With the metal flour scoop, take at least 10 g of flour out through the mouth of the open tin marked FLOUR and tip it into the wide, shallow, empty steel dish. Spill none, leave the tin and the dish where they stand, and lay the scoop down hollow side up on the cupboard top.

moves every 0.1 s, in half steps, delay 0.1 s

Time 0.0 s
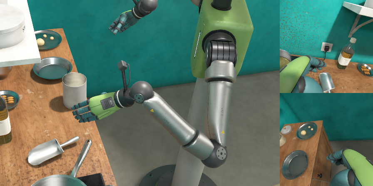C539 R489727637438567460482538591096t515488623i521606624m504606625r487607622l472604602e545681713 L476720496460568561582497557096t515512623i521394624m504394625r487393622l472396602e583737462

hold
Rt507504501i500503499m500501500
Rt537527501i501509496m500509499r500504499
Rt558557487i503525486m500522495r499513495l497504497
Rt550582467i505530479m500539482r497528485l494509493
Rt510587453i505528478m500535479r496531480l490516486
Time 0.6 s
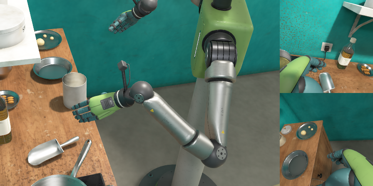C539 R489727637438567460482538591088t552512624i522615620m504617624r487612620l471605602e545681713 L476720496460568561582497557096t515512623i521394624m504394625r487393622l472396602e583737462

Rt485561464i503516485r496521484l491516485
Ri501505495l494508492
Rt491509495m501501499l498503497
Rt496502499i498480513m501488509r500496504l499500499
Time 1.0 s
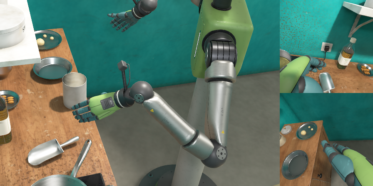C539 R489727637438567460482538591033t563599577i527642599m504651604r483642601l462619590e545681713 L476720496460568561582497557096t515512623i521394624m504394625r487393622l472396602e583737462

Rt501498502i497457513m501464516r502477513l501491505
Rt502497503i497447502m500448509r503454512l504472509
Rt505495503i498462492m500451498r503451503l506457503
Rm500469493r502463494l505464495
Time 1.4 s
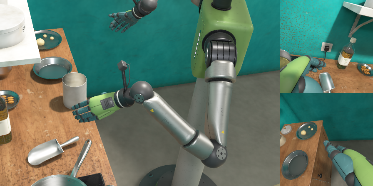C539 R489727637438567460482538591000t561599578i524598613m505615619r484617614l463606598e545681713 L476720496460568561582497557096t515512623i521394624m504394625r487393622l472396602e583737462

Ri500495497m500487496
Ri500498499m500495498r501493497
Rr500497498l501497498 Lr500501500
R501502494497504497500r500498498 L494506499496504501500t500498501i500501500m500501500r500503500l500502501
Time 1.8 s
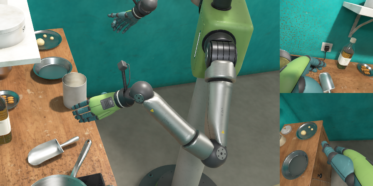C539 R489727637438567460482538591000t564596580i523581605m505585612r487580608l468571593e545681713 L476720496460568561582497557096t515512623i521394624m504394625r487393622l472396602e583737462

R500506484494510492500 L486514498491512502500t500490503i500505502m500503501
R499514470487518484500 L472526500484524505500t500496501i500502501m500502500
R500520456481530477500 L459542500473536509500t500501500m500502500
R502524445478538469500 L449552500468544511500t500504499
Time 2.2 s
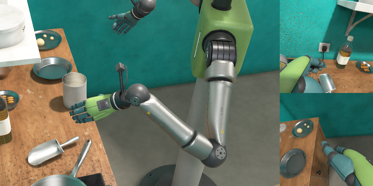C539 R489729634439569461491543590000t565596580i523580605m505584611r487578606l469569592e540681709 L472723496465572560587503548094t515506625i521397625m504396626r487396622l472398603e582735461

R502526439475540466500 L443556500463546512500
R501526438472540466500 L443558500462548513500
R501526440474540467500 L444558501463550512500
R501528438472542466500 L442560501463550512500
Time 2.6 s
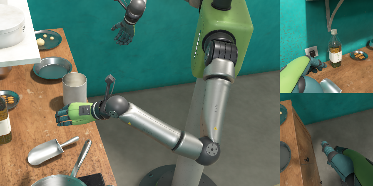C539 R490735621446576465529557577000t565596580i523580605m505584611r487578606l469569592e529686697 L461736495478584549598518513096t515510624i521398625m504397625r487396622l472398603e574729458

R501528438472542466500e475528456 L442560501462550513500
R501528440474540467500 L444558504462548513500
R502528439472540466500 L444558504462548513500
R499528439472540466500 L443558502462550513500
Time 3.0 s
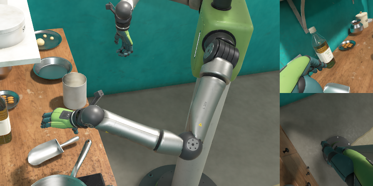C539 R491741607455582465565557550000t565596580i523580605m505584611r487578606l469569592e522693687 L449749495486594530592524470096t515510624i521398625m504397625r487396622l472398603e559730463

R501528440474540467500 L444558501462550513500
R502528439471542467500 L447560501463548512500
R502528442472542469500 L453560502468542511500
R501528440474542467500 L463562502473534509500
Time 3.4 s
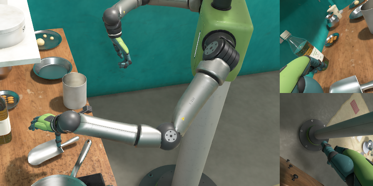C539 R491747594465585460589543514000t565596580i523580605m505584611r487578606l469569592e521703680 L437763494485599508572517433096t515510624i521398625m504397625r487396622l472398603e542730474

R501528440472540466500 L473564499482522507500
R502528442471540467500 L484556500491510505500
R502528442472542469500 L493540501
R502530439472542469500 L497522500
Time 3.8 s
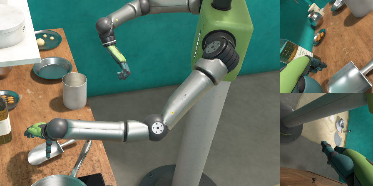C539 R492753580473584453596518477000t565596580i523580605m505584611r487578606l469569592e522714675 L430776494481598498558509419096t515510624i521398625m504397625r487396622l472398603e534730482

R501530440472542469500 L499508498
R502528445473540470500
R504528448476538470500
R503522456478530476500 L502500499
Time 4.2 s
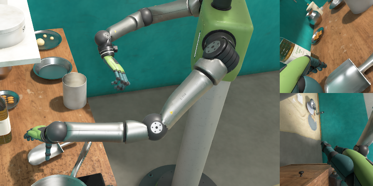C539 R492760567478580445584487447000t565596580i523580605m505584611r487578606l469569592e527727671 L430779494480598497558509419096t515510624i521398625m504397625r487396622l472398603e533730483

R502514470485520484500
R500508484491512492500
hold
hold
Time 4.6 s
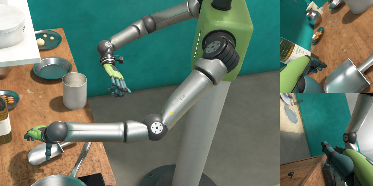C539 R492763559479577439571469436000t565596580i523580605m505584611r487578606l469569592e532735669 L430779494480598497558509419096t515510624i521398625m504397625r487396622l472398603e534731483

hold
L500504500
L501512502
L503520500501498502500
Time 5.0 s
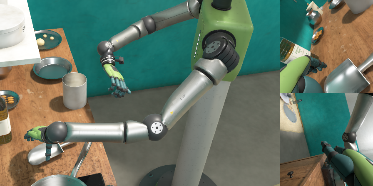C539 R492763559478576439571469436000t565596580i523580605m505584611r487578606l469569592e532735669 L430780494480598497558509419096t515510624i521398625m504397625r487396622l472398603e534731483

L503526500
L503530500
L501528502
L498520501501500502500
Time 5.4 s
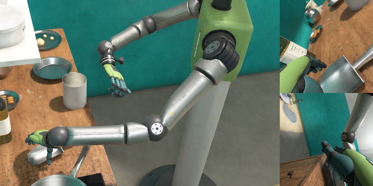C539 R492763559478576439571469436000t565596580i523580605m505584611r487578606l469569592e532735669 L431786494480598498558510420096t515510624i521398625m504397625r487396622l472398603e534733484

L500512500
L500506500
hold
hold
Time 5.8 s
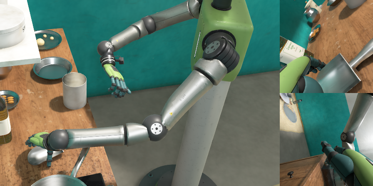C539 R492763559478576439571469436000t565596580i523580605m505584611r487578606l469569592e532735669 L431788494479598498558511420096t515510624i521398625m504397625r487396622l472398603e534733485

Lt500497501i500501500m500502500r500503500
Lt500495501i500503500m500504500r500505500l500501501
Li500502500m500505500r500505500
Lt500496500i500499499m500505500r500505500
Lt500497500i500492498m500505500r500505500l500503501
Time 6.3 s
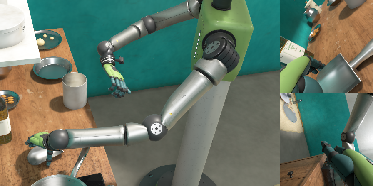C539 R492763559478576439571469436000t565596580i523580605m505584611r487578606l469569592e532735669 L431788494479598498558511420088t515505625i521404627m504400625r488401622l472398604e534733485

Lt500497500m500505500r500505500l500503502
Lt500497500m500505500r500505500l500502501
Lt500497500m500505500r500505500l500499500
Lt500497500m500505500r500505500l500501500
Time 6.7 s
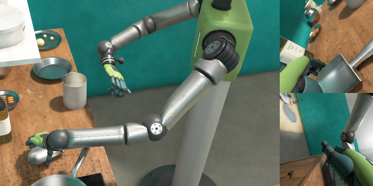C539 R492763559478576439571469436000t565596580i523580605m505584611r487578606l469569592e532735669 L431788494479598498558511420085t515501625i521397625m504407625r488407621l472401605e534733485

Lt500497500m500505500r500505500l500502501
Lm500505500r500505500l500505502
Lt500497500m500505500r500505500l500505502
Lt500502500m500505500r500500501l500505502
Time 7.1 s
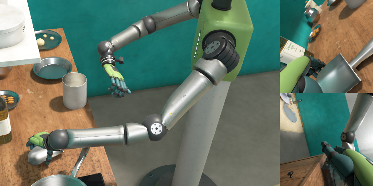C539 R492763559478576439571469436000t565596580i523580605m505584611r487578606l469569592e532735669 L431788494479598498558511420079t515498625i521397625m504413625r488412621l472405607e534733485

Lm500505500r500499500l500506501
Lt499500500m500500499r500498500l500501500
Lt500486500i500505501m500501499l500498499
Lt501474499i500511503m500504499
